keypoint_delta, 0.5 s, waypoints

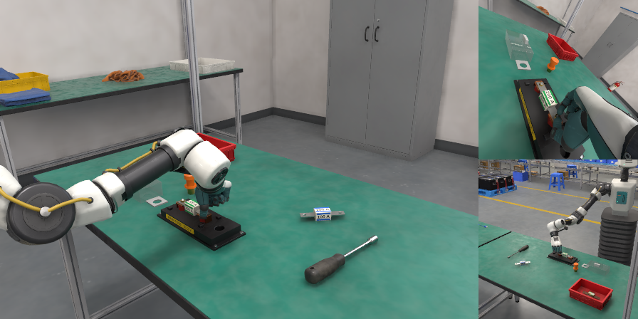R -102 473 892, -12 98 13, 10 -11 99, 0, tips 18 36 107, 18 58 108, 6 43 74, -10 40 65, -21 39 59. Base. Camera 513, -1 35 94, 100 4 0

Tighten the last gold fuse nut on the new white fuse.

R501500501506501502494500502t500502498i501497498m500500497r500500497l500500497 B500500500
